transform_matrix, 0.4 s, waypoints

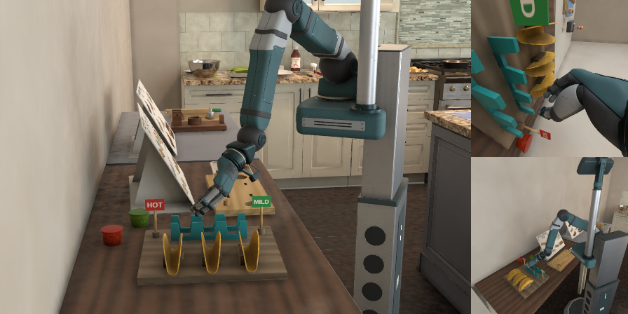R 271 573 104, 67 34 -66, -45 89 0, 23, tips 15 28 125, 21 66 126, 4 66 125. Base. Camera -357 1856 597, 37 -90 -25, -93 -38 -1
matrix: -0.591 -0.450 0.669 0.271 -0.298 0.893 0.338 0.573 -0.750 0.000 -0.662 0.104; gripper: 0.023; thumb: 0.015 0.028 0.125; index: 0.021 0.066 0.126; middle: 0.004 0.066 0.125
base: 0.000 0.000 0.000

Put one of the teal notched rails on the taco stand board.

matrix: -0.592 -0.448 0.670 0.271 -0.296 0.894 0.336 0.573 -0.750 0.000 -0.662 0.054; gripper: 0.022; index: 0.021 0.066 0.125; middle: 0.004 0.065 0.126
